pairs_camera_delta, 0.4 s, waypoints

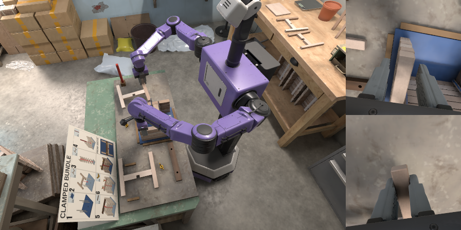R -207 -226 1319, 2 55 83, 94 -29 17, 22. L -154 81 1044, 2 55 83, -20 -81 55, 43. Base. Camera 1042, -2 -56 -83

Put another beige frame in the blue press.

R: position x=-1 y=-3 z=-5 rotation rx=-0.2 ry=-0.1 rz=+0.1 grip=-21 | base forward=+0 left=+0 turn_left=+0.0
